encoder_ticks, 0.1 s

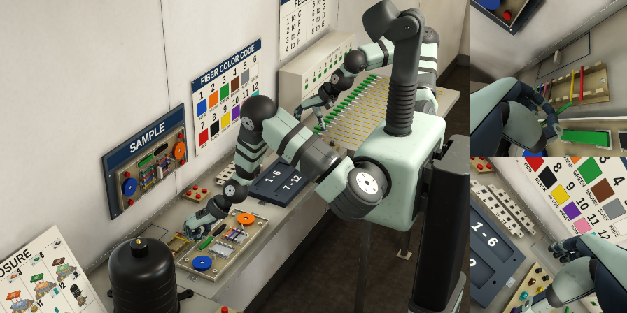R joints 160 63 30 135 58 10 -29, 429 -291 178, 0 1 -100, 100 0 0, 81, tips 13 -10 103, 18 89 104, 3 90 105, -11 90 102. L joints 124 -1 16 112 45 18 48, 518 243 36, 9 8 -99, -76 -63 -12, 0, tips 14 -33 91, 16 -45 92, 6 -36 55, -8 -34 50. Torso joints 793. Base. Camera -364 1410 1194, 46 -72 -52, -85 -52 -2
3870,2770,2389,3583,2712,2157,1720,81,13,-10,103,18,89,104,3,90,105,-11,90,102,3453,2037,2228,3319,2561,2252,2595,0,14,-33,91,16,-45,92,6,-36,55,-8,-34,50,793,0,0,2048

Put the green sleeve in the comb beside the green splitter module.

3869,2769,2389,3583,2711,2157,1721,81,13,-10,103,18,89,104,3,90,105,-11,90,102,3500,2116,2183,3413,2392,2387,2365,0,15,-38,89,17,-41,90,6,-37,55,-8,-35,48,793,0,0,2048
